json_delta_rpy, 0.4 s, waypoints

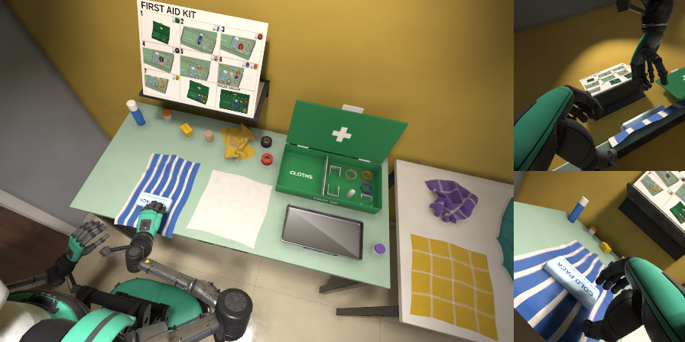R 420 -54 75, 39 10 -91, 88 24 41, 57, tips 15 11 124, 21 83 125, 4 83 125, -13 83 122, -27 82 111. L 331 131 12, 85 -46 -25, -22 12 -97, 57, tips 15 -11 125, 21 -82 126, 4 -83 125, -13 -83 122, -28 -86 109. Base. Camera 195 -456 1019, 48 7 -87, 23 -97 5

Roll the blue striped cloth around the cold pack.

{"right": {"position": {"x": -58.3, "y": -46.3, "z": -17.5}, "rotation": {"roll": 6.9, "pitch": -24.9, "yaw": 7.3}, "thumb": {"thumb_x": 0.1, "thumb_y": -0.5, "thumb_z": 0.0}, "index": {"index_x": 0.0, "index_y": 0.4, "index_z": 0.0}, "middle": {"middle_x": 0.0, "middle_y": 0.0, "middle_z": -0.2}, "ring": {"ring_x": 0.0, "ring_y": -0.2, "ring_z": 0.0}, "little": {"little_x": 0.0, "little_y": 3.0, "little_z": -2.0}}, "left": {"position": {"x": 0.0, "y": 0.1, "z": -0.1}, "thumb": {"thumb_x": -0.1, "thumb_y": 0.5, "thumb_z": 0.2}, "index": {"index_x": 0.0, "index_y": -0.2, "index_z": 0.0}, "ring": {"ring_x": 0.0, "ring_y": -0.2, "ring_z": 0.0}}}
